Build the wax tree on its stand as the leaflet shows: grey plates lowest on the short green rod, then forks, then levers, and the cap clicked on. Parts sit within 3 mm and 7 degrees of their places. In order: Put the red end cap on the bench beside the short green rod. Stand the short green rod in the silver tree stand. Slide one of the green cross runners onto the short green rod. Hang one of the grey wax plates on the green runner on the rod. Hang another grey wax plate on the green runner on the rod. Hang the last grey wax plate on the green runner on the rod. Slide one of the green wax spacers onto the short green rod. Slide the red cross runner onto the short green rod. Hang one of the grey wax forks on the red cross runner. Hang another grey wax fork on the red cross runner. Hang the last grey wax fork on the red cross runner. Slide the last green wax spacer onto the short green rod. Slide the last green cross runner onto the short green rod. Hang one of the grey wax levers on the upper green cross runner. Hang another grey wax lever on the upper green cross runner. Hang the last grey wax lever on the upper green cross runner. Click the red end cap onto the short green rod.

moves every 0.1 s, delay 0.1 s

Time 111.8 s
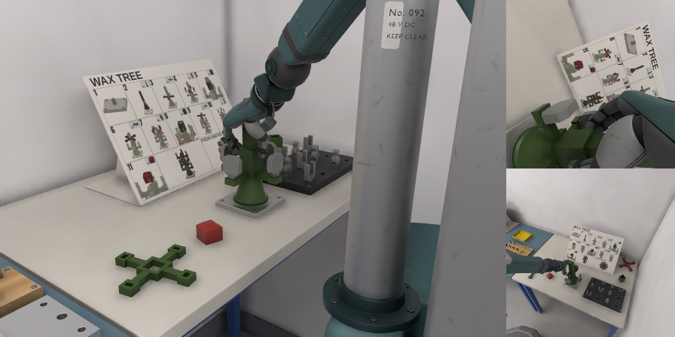C520 R498575483519591538413497549044t515518624i521576626m504577625e552473393

R500484500
R500474500
R500460500
R500448500
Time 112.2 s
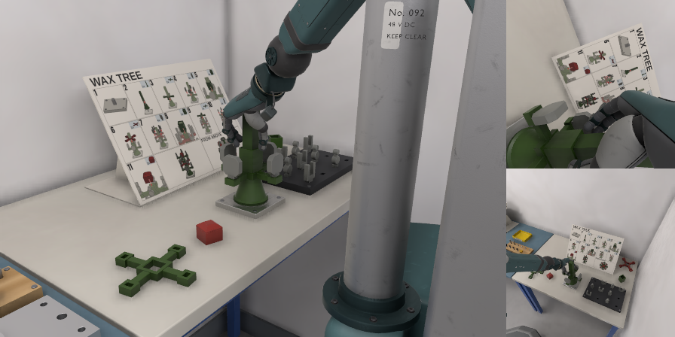C520 R498567483519591538413497549044t515518624i521576626m504577625e555469389

R500439500
R500437500
R501443500
R501454500
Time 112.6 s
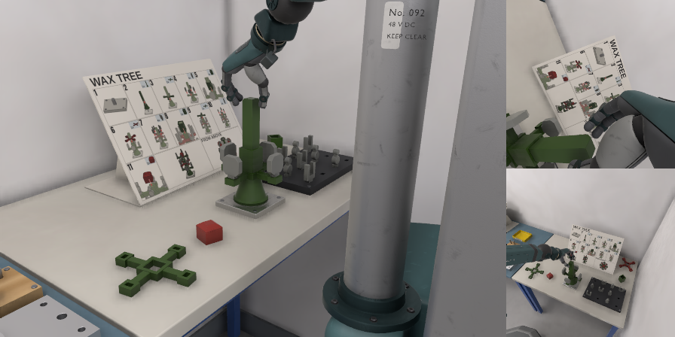C520 R498542483518591538413497549044t515518624i521576626m504577625e560464381

R501473501
R500490501
hold
hold
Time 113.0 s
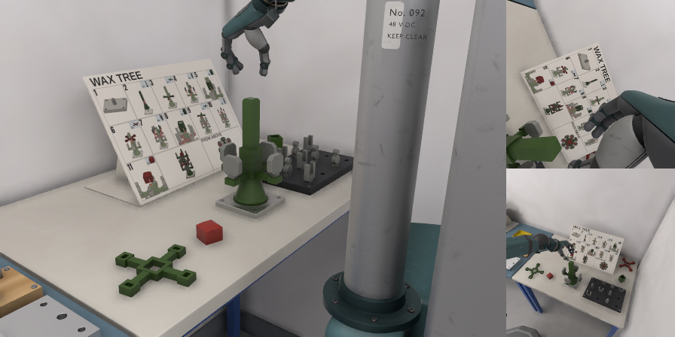C520 R498532484519591538413497549044t515518624i521576626m504577625e560463379

hold
B505500501
B514500503
B525500505
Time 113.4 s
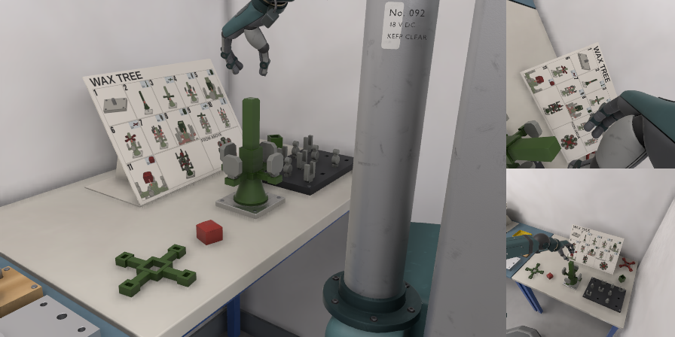C520 R498532485518590538413497549044t515518624i521576626m504577625e561463381

B534500507
B543500508
B552501510
B559501512
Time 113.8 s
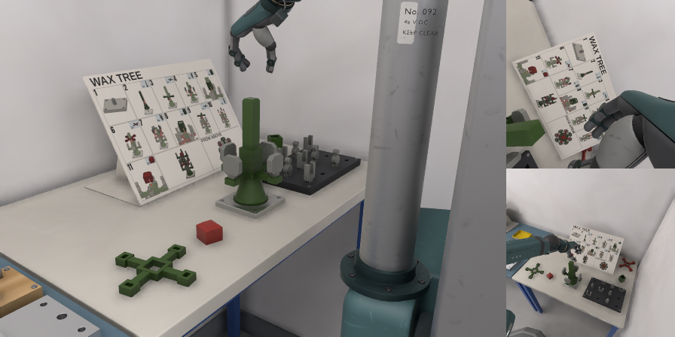C520 R503532498518590539412497547044t515518624i521576626m504577625e568463396

B564501512
B568501512
B571501513
B572501513
